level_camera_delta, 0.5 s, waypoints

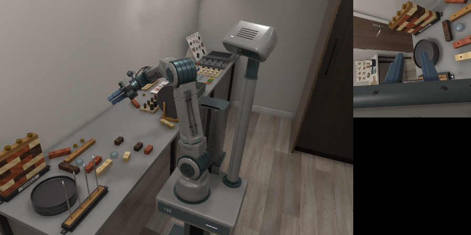R -297 579 1168, -82 50 -28, 28 78 56, 28. Base. Camera 980, 2 50 87, 100 -3 0

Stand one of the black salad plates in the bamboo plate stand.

R325441455475541521500 B500500500
